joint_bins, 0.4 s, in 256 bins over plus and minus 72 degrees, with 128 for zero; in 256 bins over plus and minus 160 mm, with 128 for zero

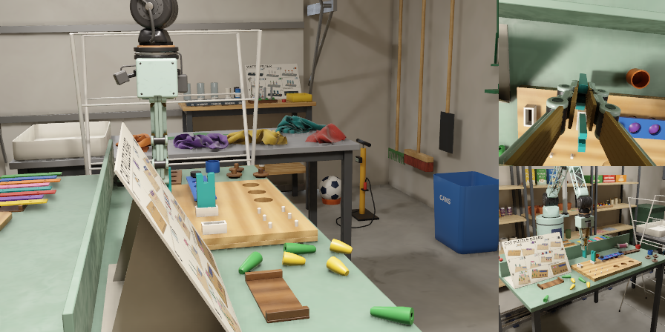R joints 13 47 96 1 38 -11, 828 -173 133, -2 2 -100, 5 100 2, 13. Torso joints 228. Base. Camera 782 -1412 396, 18 96 -20, 98 -19 -2

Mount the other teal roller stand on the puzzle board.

135 135 106 128 143 119 0 128 128 128 128
